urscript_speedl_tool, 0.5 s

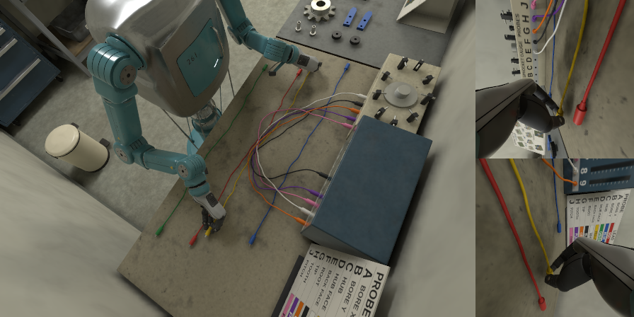R -199 797 83, -33 71 -62, 86 -4 -51, 1, tips 14 35 124, 16 58 126, 7 44 69. L 208 798 727, 41 71 57, -84 4 55, 1, tips 14 -35 124, 16 -58 126, 6 -44 69. Base. Camera 821, -12 92 38, 99 13 0

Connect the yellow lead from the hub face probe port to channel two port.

speedl(in_tool([-0.018, 0.001, -0.019, 0.00, 0.00, 0.00]), a=5) # right
rq_move(255) # right
set_thumb([-0.002, -0.013, 0.005]) # right
set_index([-0.003, 0.013, 0.006]) # right
set_middle([0.000, 0.000, -0.009]) # right
speedl(in_tool([-0.018, -0.001, -0.018, 0.00, 0.00, 0.00]), a=5) # left
rq_move(255) # left
set_thumb([-0.002, 0.014, 0.006]) # left
set_index([-0.003, -0.017, 0.007]) # left
set_middle([0.000, -0.001, -0.009]) # left
set_base([0.000, 0.000, 0.000])
